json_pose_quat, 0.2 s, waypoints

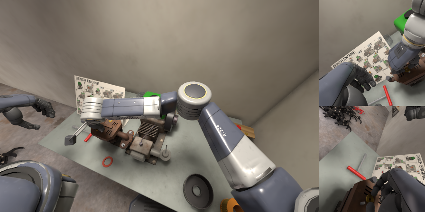R 362 326 215, 13 -5 -99, 35 94 0, 6, tips 17 32 107, 18 60 108, 6 44 64, -10 41 58, -21 41 53. L 296 436 362, 0 -1 -100, -99 17 0, 35, tips 15 -22 124, 21 -72 126, 4 -72 125, -13 -73 121, -28 -74 110. Base. Head 5 47. Camera 112 10 672, 68 5 -73, 8 -100 0
{"right": {"position": [0.362, 0.326, 0.215], "rotation": [0.069, 0.178, 0.981, -0.012], "gripper": 0.006, "thumb": [0.017, 0.032, 0.107], "index": [0.018, 0.060, 0.108], "middle": [0.006, 0.044, 0.064], "ring": [-0.010, 0.041, 0.058], "little": [-0.021, 0.041, 0.053]}, "left": {"position": [0.296, 0.436, 0.362], "rotation": [0.003, 0.644, -0.765, 0.002], "gripper": 0.035, "thumb": [0.015, -0.022, 0.124], "index": [0.021, -0.072, 0.126], "middle": [0.004, -0.072, 0.125], "ring": [-0.013, -0.073, 0.121], "little": [-0.028, -0.074, 0.110]}, "base": [0.000, 0.000, 0.000], "head": [0.080, 0.821]}

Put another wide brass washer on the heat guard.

{"right": {"position": [0.362, 0.326, 0.216], "gripper": 0.000, "thumb": [0.018, 0.036, 0.105], "index": [0.019, 0.055, 0.106], "middle": [0.006, 0.045, 0.064], "little": [-0.021, 0.040, 0.053]}, "left": {"rotation": [0.002, 0.644, -0.765, 0.002], "thumb": [0.015, -0.021, 0.125], "little": [-0.029, -0.074, 0.109]}}
